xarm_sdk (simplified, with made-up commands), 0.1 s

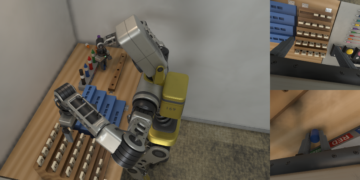R 473 -372 26, 0 0 -100, 28 96 0, 23. L 290 342 361, 0 0 -100, 0 100 0, 110. Base. Camera -73 776 1159, 17 -65 -74, -97 -26 0
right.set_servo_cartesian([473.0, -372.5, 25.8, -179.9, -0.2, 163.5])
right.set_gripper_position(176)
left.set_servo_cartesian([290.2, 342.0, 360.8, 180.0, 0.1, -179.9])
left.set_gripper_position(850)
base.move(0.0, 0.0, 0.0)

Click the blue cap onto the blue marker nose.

right.set_servo_cartesian([482.5, -356.4, 61.8, -180.0, -0.1, 163.5])
right.set_gripper_position(1)
left.set_servo_cartesian([290.2, 342.0, 360.9, 180.0, 0.0, -180.0])
base.move(-0.1, 0.0, 0.0)
